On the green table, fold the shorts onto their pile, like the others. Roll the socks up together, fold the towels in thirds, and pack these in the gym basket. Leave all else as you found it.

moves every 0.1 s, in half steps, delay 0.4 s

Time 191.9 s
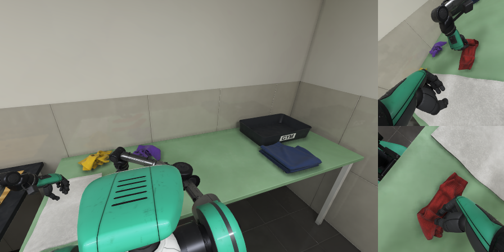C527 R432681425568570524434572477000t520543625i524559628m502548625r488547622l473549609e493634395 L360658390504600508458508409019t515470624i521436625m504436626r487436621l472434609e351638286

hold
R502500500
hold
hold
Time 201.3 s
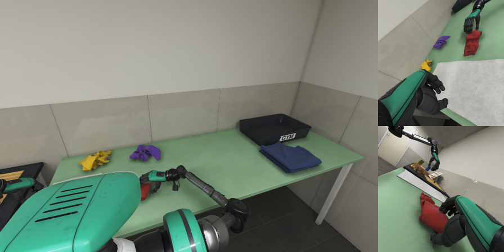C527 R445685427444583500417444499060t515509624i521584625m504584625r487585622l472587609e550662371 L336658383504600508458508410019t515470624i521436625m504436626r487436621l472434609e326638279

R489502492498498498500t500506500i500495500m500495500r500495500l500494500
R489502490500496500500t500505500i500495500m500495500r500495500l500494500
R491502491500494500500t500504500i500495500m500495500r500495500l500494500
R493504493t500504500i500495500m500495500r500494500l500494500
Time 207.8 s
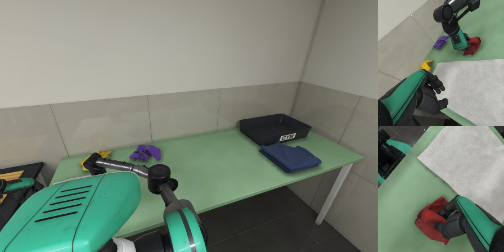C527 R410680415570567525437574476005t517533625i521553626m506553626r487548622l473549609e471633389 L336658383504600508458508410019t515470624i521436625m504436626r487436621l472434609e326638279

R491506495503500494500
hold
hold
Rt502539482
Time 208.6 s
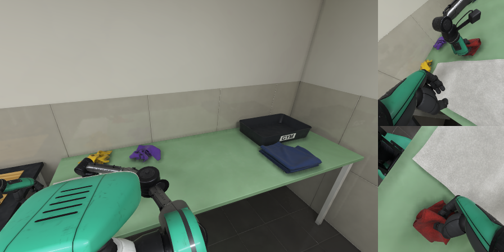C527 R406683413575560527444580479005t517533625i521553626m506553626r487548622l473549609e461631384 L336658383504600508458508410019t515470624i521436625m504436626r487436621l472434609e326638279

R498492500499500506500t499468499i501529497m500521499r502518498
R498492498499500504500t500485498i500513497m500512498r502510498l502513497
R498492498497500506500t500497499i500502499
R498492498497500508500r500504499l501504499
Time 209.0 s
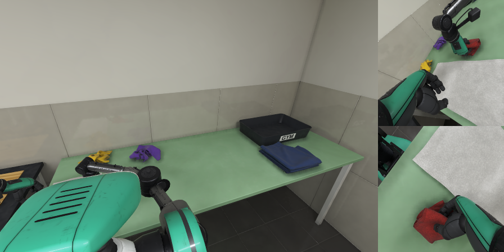C527 R406682413573562527441578478033t515524626i521571628m504573627r486574624l470573612e462631384 L336658383504600508458509410019t515470624i521436625m504436626r487436621l472434609e326638279

R496490499496500512500
R494486497496500514500
R494480497494500515500
R494472497493500517500e524484512
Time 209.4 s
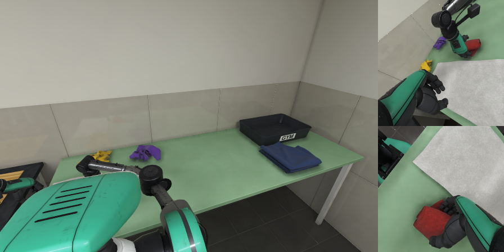C527 R405681413571566526438575477072t515503624i521590625m504589625r488589622l472591609e464631385 L336658383504600508458509410019t515470624i521436625m504436626r487436621l472434609e326638279

R496462497490500523500e536480518
R498454500489500531500
R506454503487502534500
R515456506487504534500
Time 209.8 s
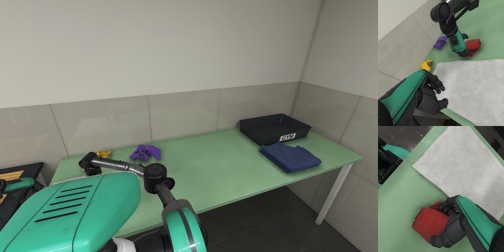C527 R404678412564573524432568475071t515504624i521590625m504590625r487590622l472590609e467630388 L336658383504600508458509410019t515470624i521436625m504436626r487436621l472434609e326638279

R521462507487504532500
R523464508487504534500
R525468508487504534500
R531474511489504535500
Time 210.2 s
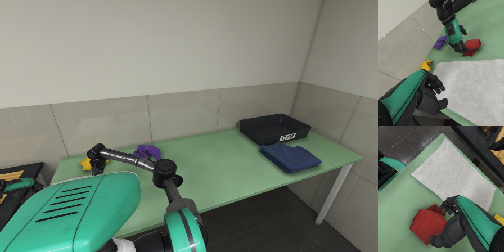C527 R403670412547586517419550471071t515504624i521590625m504590625r487590622l473590609e476628392 L336658383504600508458509410019t515470624i521436625m504436626r487436621l472434609e326638279

R534480513489504533500
R538486514489506535500e581528502
R542490515489506535500
R546492517489506535500
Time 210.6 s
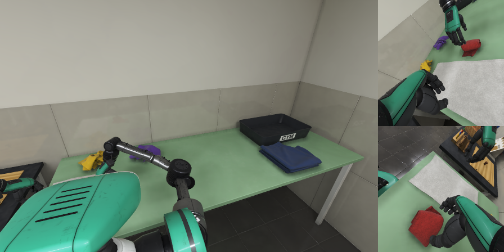C527 R407663414525596509409527469071t515504624i521590625m504590625r487590622l473590609e491631396 L336658383504600508458509410019t515470624i521436625m504436626r487436621l472434609e326638279

R548498518489504533500
R544498517489504533500
R533498511492504525500
R519498507496504516500
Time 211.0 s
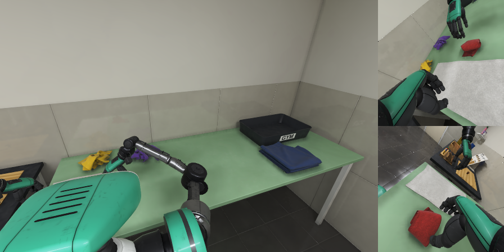C527 R414660416501600501404502472071t515504624i521590625m504590625r487590622l473590609e507636397 L336658383504600508458509410019t515470624i521436625m504436626r487436621l472434609e326638279

R508500501
R502500500498500502500
hold
hold
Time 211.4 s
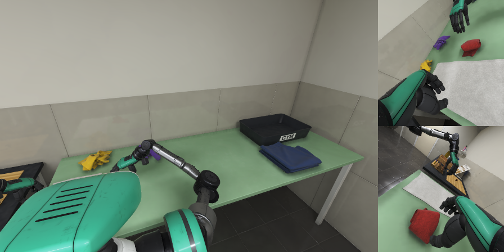C527 R421660419481598496405481475071t515504624i521590625m504590625r487590622l473590609e521644394 L336658383504600508458508410019t515470624i521436625m504436626r487436621l472434609e326638279

hold
R503508496499502506500
R505520495498504514500
R509534493494506523500
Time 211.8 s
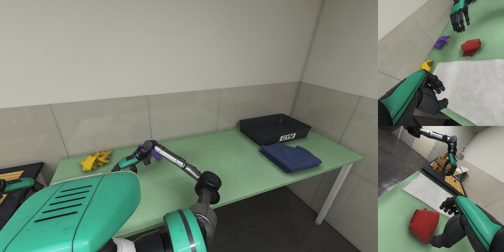C527 R422660419479598495405479476071t515504624i521590625m504590625r487590622l473590609e523645393 L336658383504600508458508410019t515470624i521436625m504436626r487436621l472434609e326638279

R509542493493506531500
R509552493493506535500e548550465
R505558493493506535500
R499568494493506533500
R494574497493502531500
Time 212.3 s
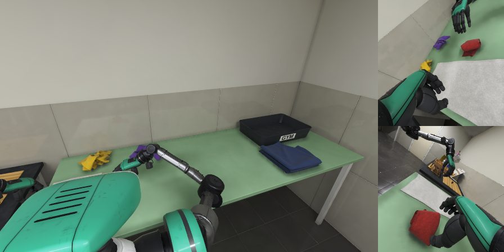C527 R422664418471595494407470478071t515504624i521590625m504590625r487590622l473590609e527650391 L336658383504600508458509410019t515470624i521436625m504436626r487436621l472434609e326638279

R492560499494500525500
R494538499496500516500
R496516497499500508500
hold
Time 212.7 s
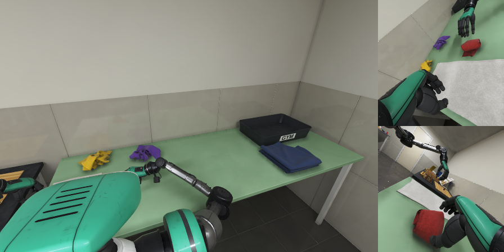C527 R422675417449585491416448484071t515504624i521590625m504590625r487590622l473590609e535661383 L336658383504600508458509410019t515470624i521436625m504436626r487436621l472434609e326638279

hold
R498502498498500498500t500504500i500496500m500497500r500497500l500498500
R497504495t500506500i500494500m500495500r500495500l500496500
R494504497500500498500t500506500i500494500m500495500r500495500l500497500
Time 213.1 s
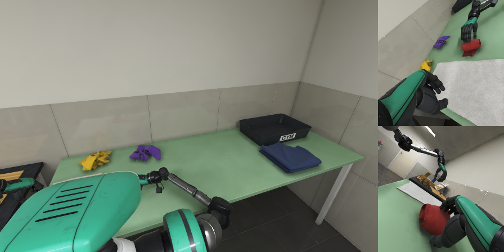C527 R421684417438578489423437486071t515504624i521590625m504590625r487590622l473590609e534669379 L336658383504600508458508410019t515470624i521436625m504436626r487436621l472434609e326638279

R492504497500500498500t500505500i500494500m500495500r500495500l499500499
R492504499501500496500t500505500i500494500m500495500r500495500l499502499
R492502497t500504500i500495500m500495500r500495500l499503498
R492502499500500498500t500504500i500495500m500495500r500495500l499508498
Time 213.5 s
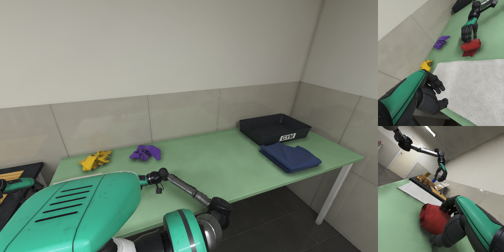C527 R420684416439578488423438486064t515507624i521586625m504587625r487587622l473586610e534669379 L336658383504600508458508410019t515470624i521436625m504436626r487436621l472434609e326638279

R492504497500500498500t500504500i500495500m500496500r500495500
R492504499t500504500i500496500m500496500r500495500
R494504497500500498500t500504500i500496500m500496500r500495500
R494504499500500498500t500504500i500496500m500496500r500495500
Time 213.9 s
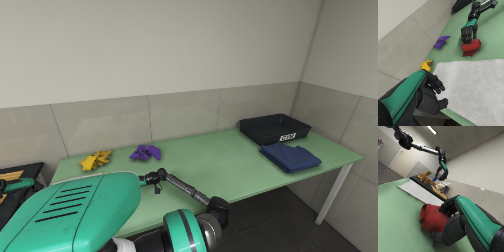C527 R419685416440579489422439486052t515513624i521579625m504581625r488581622l473582611e533669379 L336658383504600508458508410019t515470624i521436625m504436626r487436621l472434609e326638279

R494504499500500498500t500504500i500496500m500496500r500495500
R494504499500500498500t500504500i500496500m500496500r500495500
R496504497501500496500i500495500m500496500r500495500
R496504497t500504500i500495500m500496500r500495500
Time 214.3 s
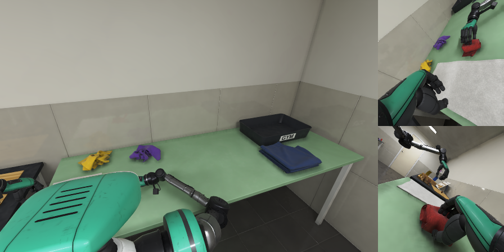C527 R417686416441580489421440486042t515517624i521574625m504576625r488574622l472590609e532669380 L336658383504600508458508410019t515470624i521436625m504436626r487436621l472434609e326638279

R496504499t500504500i500495500m500496500r500495500
R496506499500500498500t500504500i500494500m500495500r500495500
R496506499t500504500i500494500m500495500r500495500
R496506499500500498500t500504500i500493499m500495500r500495500
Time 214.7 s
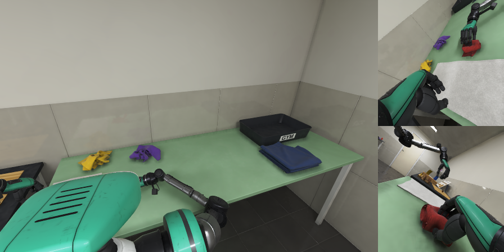C527 R417687415443581489420442486035t515521624i521570625m504571625r488568622l472590609e531669381 L336658383504600508458508410019t515470624i521436625m504436626r487436621l472434609e326638279

R496506499500500498500t500505500i500492499m500495500r500494500
R498506500501500496500t500505500i500492499m500495500r500494500
R500506500t500506500m500494500r500494499e503492505
Rt500506499i500498499m500494499r500493499
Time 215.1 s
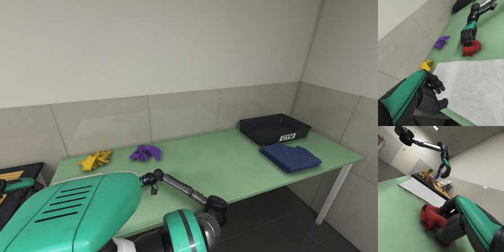C527 R416687415444582489419443486028t515523625i521566626m504566625r488562622l472590609e531669381 L336658383504600508458509410019t515470624i521436625m504436626r487436621l472434609e326638279

Rt500502499m500493499r500494499
Rm500493499r500494500
Rt501508499i499495499m500497499r500502500
Rt502523494i499488497m501494497
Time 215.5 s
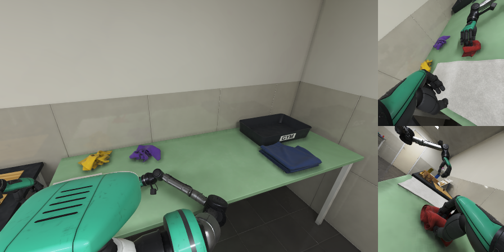C527 R416688415445583490418444485021t515526625i521562626m504562626r487556622l472590609e530668382 L336658383504600508458509410019t515470624i521436625m504436626r487436621l472434609e326638279

Rt503535487i499482493m501491495l501499500
Rt504536483i499480491m501488494r500499499
Rt504532484i499479491l501498501
Rt504531486i499479492l500498501
